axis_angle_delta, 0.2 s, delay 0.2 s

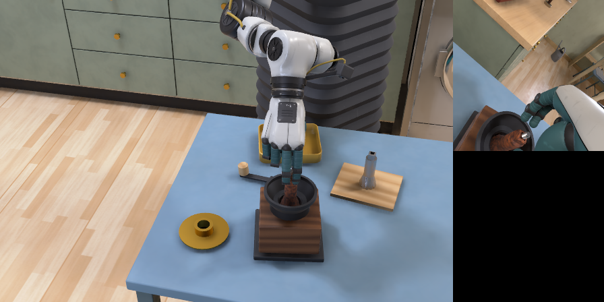R 508 -536 182, 0 0 -100, 77 -64 0, 36, tips 15 21 125, 24 73 125, 6 72 125, -10 40 66, -22 39 59. Base. Camera 1186 -1091 902, -68 41 -61, 54 84 -3

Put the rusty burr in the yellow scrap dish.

position: 0.0 0.0 -2.1; rotation: -0.51 -0.82 -0.26 0.1; gripper: 2.3; thumb: 0.0 0.7 0.0; index: 0.0 -0.7 0.0; middle: 0.0 -0.6 0.1; ring: 0.0 0.0 0.0; little: 0.1 0.0 0.0
base: 0.0 0.0 0.0
